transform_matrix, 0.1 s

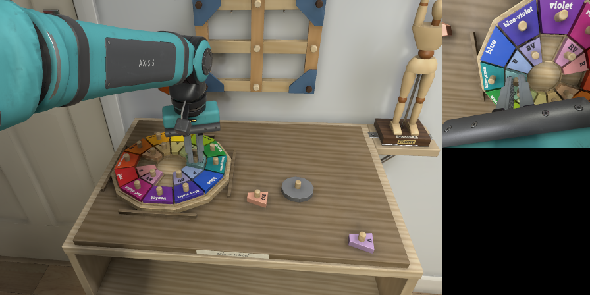R 668 -80 61, 0 0 -100, -35 94 0, 10. Camera 81 -276 541, 78 18 -60, 20 -98 -4
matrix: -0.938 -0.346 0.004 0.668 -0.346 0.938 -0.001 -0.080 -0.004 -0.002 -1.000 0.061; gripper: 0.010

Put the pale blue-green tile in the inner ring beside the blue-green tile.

matrix: -0.938 -0.346 0.005 0.668 -0.346 0.938 -0.001 -0.079 -0.004 -0.002 -1.000 0.056; gripper: 0.000
